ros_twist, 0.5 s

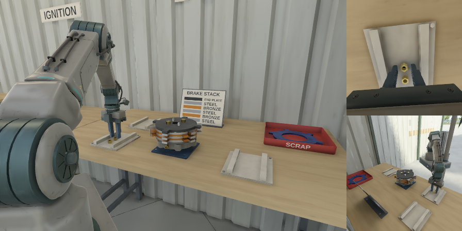R 365 567 33, 0 0 -100, 48 -88 0, 30. Base. Camera 90 -324 370, 55 79 -27, 82 -57 -2

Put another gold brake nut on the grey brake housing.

twist: {linear: {x: 0.001, y: 0.000, z: -0.018}, angular: {x: 0.00, y: 0.00, z: 0.00}}
gripper: {position: 0.000}
cmd_vel: {linear: {x: 0.000, y: 0.000}, angular: {z: 0.000}}
